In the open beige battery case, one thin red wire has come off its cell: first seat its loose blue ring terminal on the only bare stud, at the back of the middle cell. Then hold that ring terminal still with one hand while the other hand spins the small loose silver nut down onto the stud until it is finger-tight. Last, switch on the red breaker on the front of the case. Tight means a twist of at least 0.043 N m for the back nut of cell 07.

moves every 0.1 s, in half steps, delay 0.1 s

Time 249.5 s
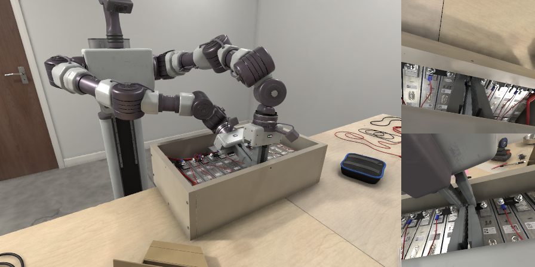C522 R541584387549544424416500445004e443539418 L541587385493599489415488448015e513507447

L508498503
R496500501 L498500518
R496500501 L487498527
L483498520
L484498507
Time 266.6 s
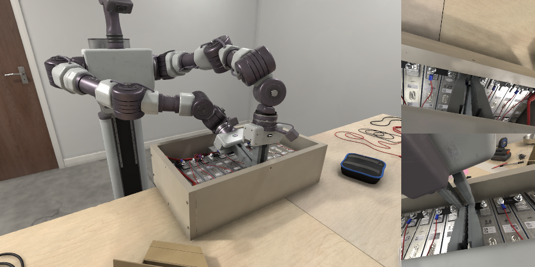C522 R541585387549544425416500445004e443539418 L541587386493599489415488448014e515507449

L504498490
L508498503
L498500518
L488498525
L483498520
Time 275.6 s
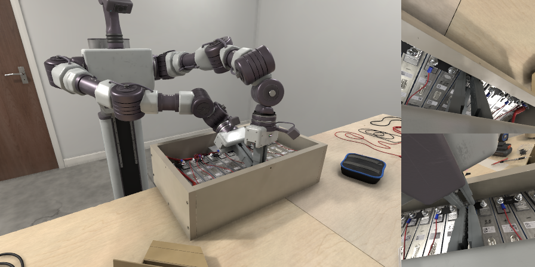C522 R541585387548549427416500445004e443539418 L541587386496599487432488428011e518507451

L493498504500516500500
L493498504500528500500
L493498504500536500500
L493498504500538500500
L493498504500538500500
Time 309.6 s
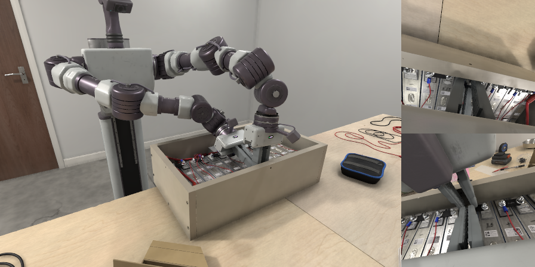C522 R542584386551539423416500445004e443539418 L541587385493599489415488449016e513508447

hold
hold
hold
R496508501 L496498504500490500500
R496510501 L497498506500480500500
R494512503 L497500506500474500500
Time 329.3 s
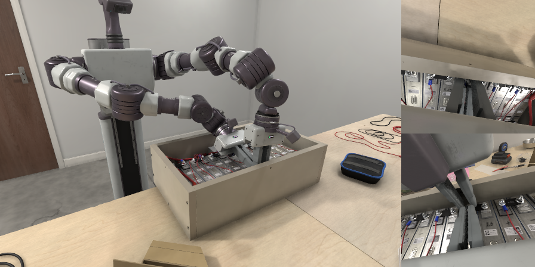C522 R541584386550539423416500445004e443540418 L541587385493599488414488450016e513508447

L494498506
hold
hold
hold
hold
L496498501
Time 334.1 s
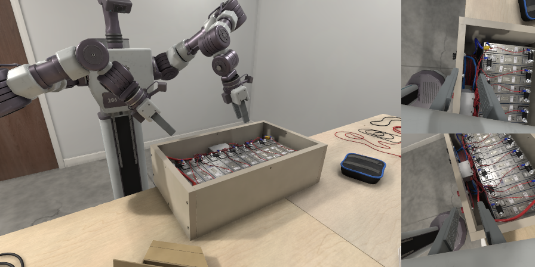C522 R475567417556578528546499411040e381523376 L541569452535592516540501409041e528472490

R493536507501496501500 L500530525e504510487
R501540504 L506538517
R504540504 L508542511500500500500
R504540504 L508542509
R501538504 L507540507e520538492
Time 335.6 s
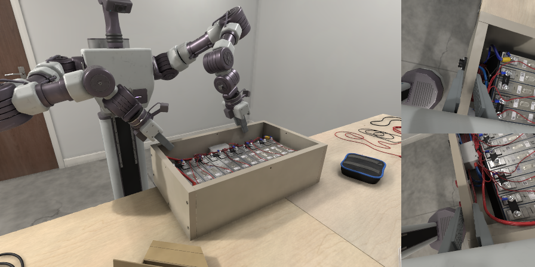C522 R476582419554579530549500413018e381532376 L544583457535591520549500413018e533481488

hold
hold
hold
hold
R504496501 L506496500
R514496497 L516496496
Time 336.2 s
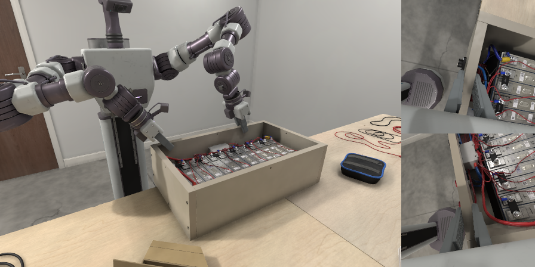C522 R476582419554579530549500413018e382532376 L544583457535591520549500413018e533481488

R526496495 L526494492
R535496490 L537494489
R551496483 L550494482
R568494478 L565496475
R577494470 L570498474
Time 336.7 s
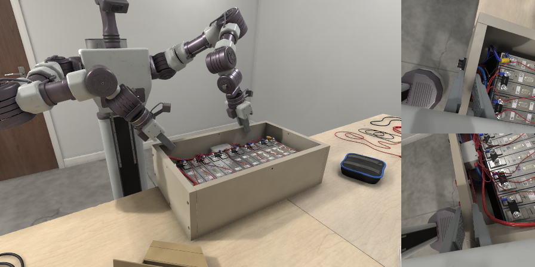C522 R480582418553579530548500412018e387532378 L549583455535592519547500412018e533483487

R574494467 L565498475
R568494469 L560498478
R564494474 L555498482
R561494476 L554498483
R560494478 L550498485
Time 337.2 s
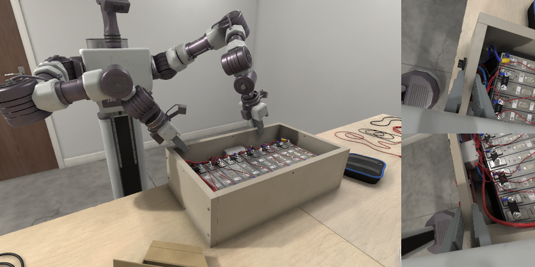C522 R491582413553579530548501412018e396530380 L561583450535592519547501412018e534485485

R548494481 L540498489
hold
hold
hold
R499494501 L500498503
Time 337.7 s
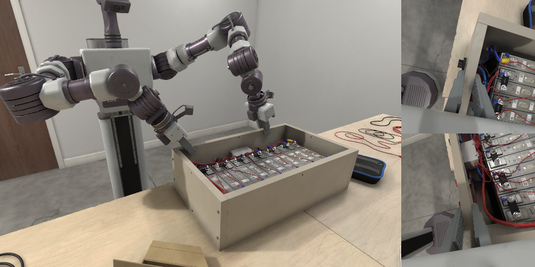C522 R495582411553579530548500412018e398529380 L564583448535592519547500412018e534486485

R482494507500498497522 L489498506500496497522
R477494508 L487498507
R479496510
R484496504 L489492503
R490496501
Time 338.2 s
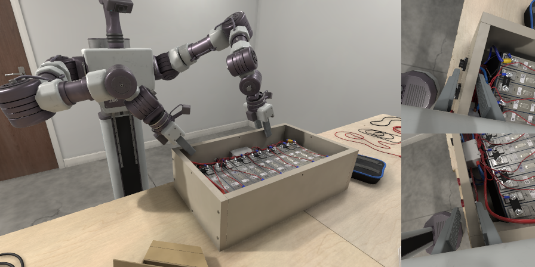C522 R492582412554579530548500412040e394530379 L563583449535591519549500413040e534485485

hold
hold
hold
hold
R500498503 L497496503
hold
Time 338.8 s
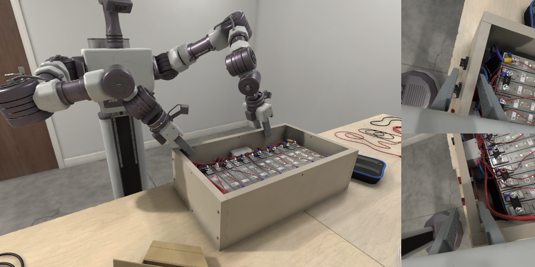C522 R491582412554579530549500413040e394530379 L563583449535591520549500413040e534485485

hold
hold
hold
R497498500 L499498499
R499498499 L499496499
L499496499
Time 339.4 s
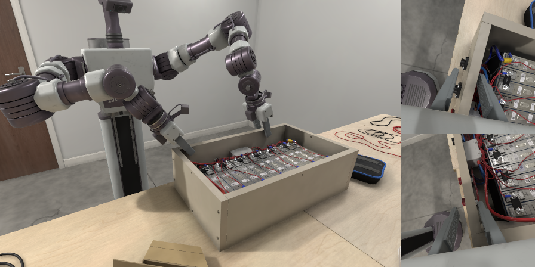C522 R492582412554579530549500413040e394530379 L563583449535591520549500413040e534485485

hold
hold
hold
R496484501 L493470499e487482493
R493468499 L486442497500502500460
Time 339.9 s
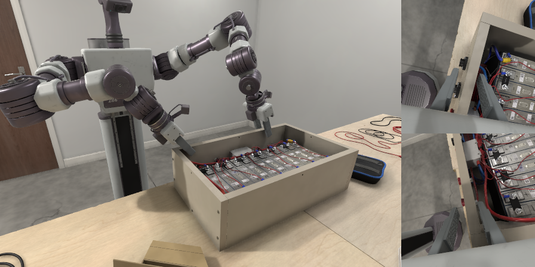C522 R492581412554579530549500413040e394529379 L563581449535591520549500413040e533484485

R490452499 L479430498501506499500
R487446498 L474442505501512499500
R483442497 L473462510500524497500
R473446496 L476480513500534494500
R458456497 L473492515500538494500
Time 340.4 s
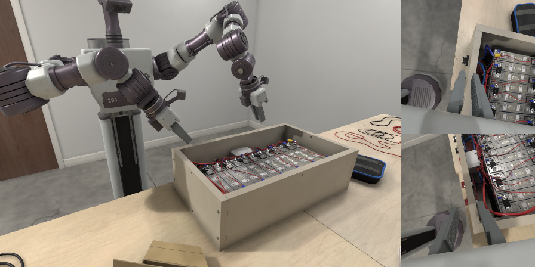C522 R489568411554579530549500413040e392521378 L557569450540590514534499406005e531475492

R445470495 L469496517501538496500
R439478495 L466498517501540496500e501490533
R438484497 L469498517501540493500
R438488499 L472500514500540494500
R438488499 L472504511500538494500
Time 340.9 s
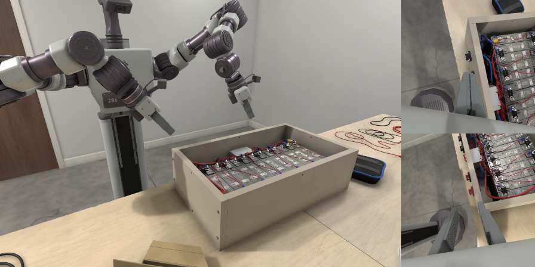C522 R474562410554579530549500413040e378519376 L550569454547588499499499400000e532473502

R438488499 L474506508501538496500
R436486498 L476510504501540496500
R438488497 L477516500500540494500
R436488498 L477522494499538496500
R436488498 L479528490497538497500e531550526
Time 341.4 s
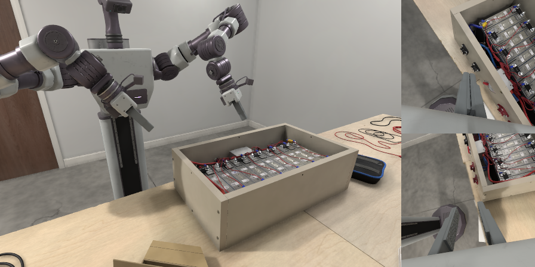C522 R458559410554579530548500413040e363519375 L544573454547586482465500406000e535477508

R436488498 L483532486497540497500
R439488498 L486538483496540496500
R438488499 L487540479496540496500e532576533
R438486497 L487542476497538497500e535594538
R438486497 L489542477497540497500e528598545
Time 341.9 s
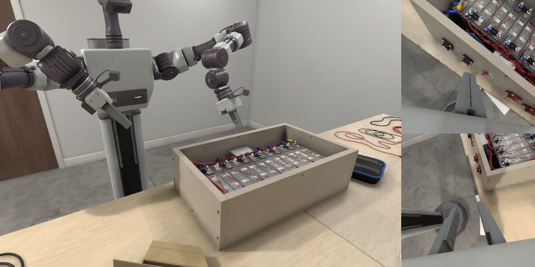C522 R442556409554579530549500413040e347518378 L541583449540584464434499425000e544495517

R445488498 L487540479497540497500e519590551
R452490500 L486540480496540496500e512586552
R462494501 L486538480496536496500
R472496500 L489532483496532499500
L492518489497520500500
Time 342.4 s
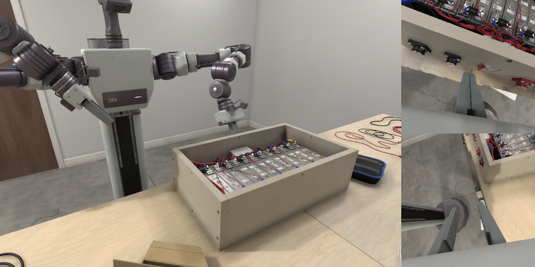C522 R431554409554579530549500413040e335517382 L538593444529582451414500450000e547513528

R494498500
hold
hold
R497498503 L503502492
L509508480
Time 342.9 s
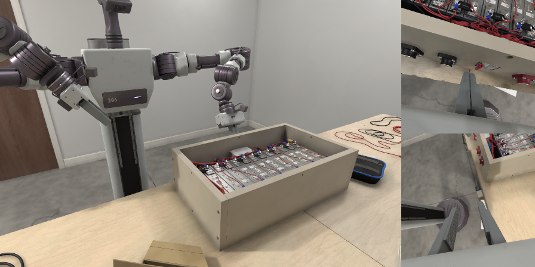C522 R431554409554579530549500413040e335517382 L538594443527582450412500453000e547515529

L509510477
L504508479
L494502486
L489498491
L482496493
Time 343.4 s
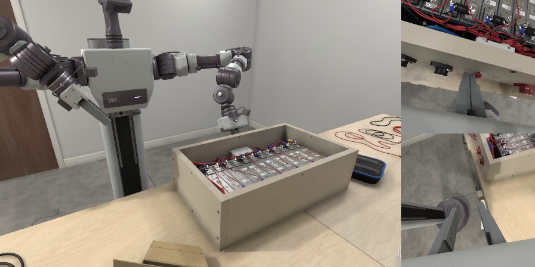C522 R431554409554579530549500413040e335517382 L539596438527582450412500452000e548515524

L479496490
L473496487
L472496486
L470496484499504501500
hold
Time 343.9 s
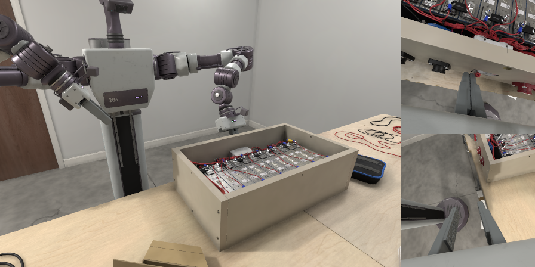C522 R431554409554579530549500413040e334517382 L537596438528582451412501452000e548514520

hold
R500500500 L496500496
L494498500
L487494513
L480486528500502500540
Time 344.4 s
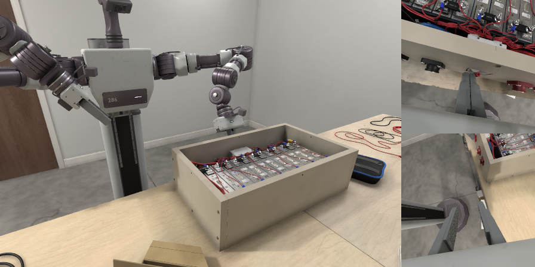C522 R431554409554579530549500413040e335517382 L535596438527582450412500453000e548514521

L478472538504502501500
L485458542508500506500
L493440541515500510500e490452513
L497428540523500512500e490442510
R499500499 L497420540527500513500
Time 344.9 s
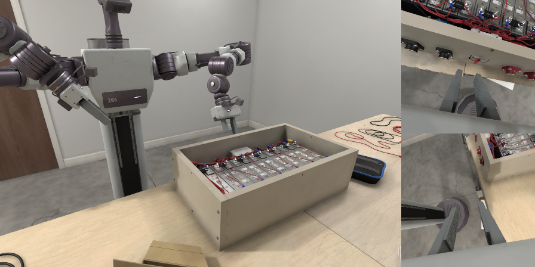C522 R431554409554579530549500413040e335517382 L532584447522588458411500454035e546506527

L497422540527498513500
L495434532520498511500e487452501
L496450524514500509500e487456501
R500498503 L498472516510500504500
L499490507
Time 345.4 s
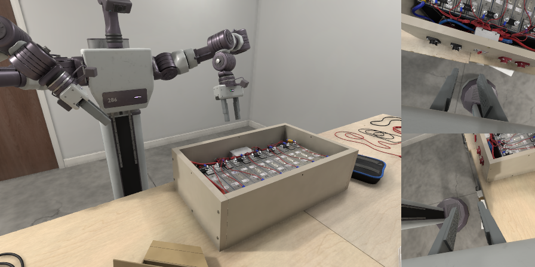C522 R430554409554579530549500413040e335517382 L532570454515595472412500453040e543495528

hold
hold
R497498503
hold
hold
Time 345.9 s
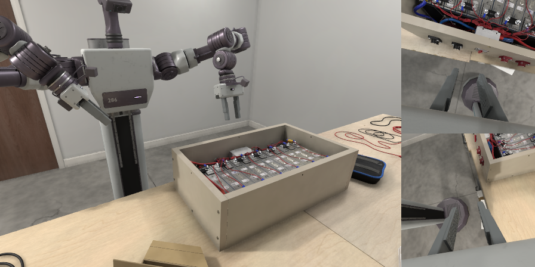C522 R431554409554579530549500413040e335517382 L532570454515595473412500453040e543495528

L500500503
hold
hold
hold
hold
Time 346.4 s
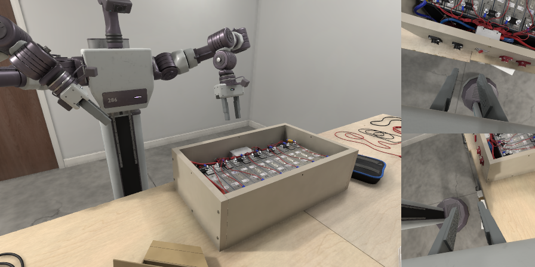C522 R431554409554579530549500413040e335517382 L532570455515595473412500453040e543495528

hold
hold
hold
hold
hold
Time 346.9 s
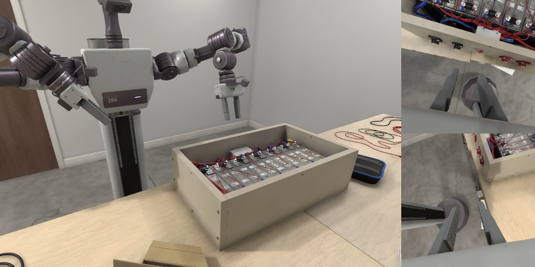C522 R431554409554579530549500413040e335517382 L532570455515595473412500453040e543495528

done
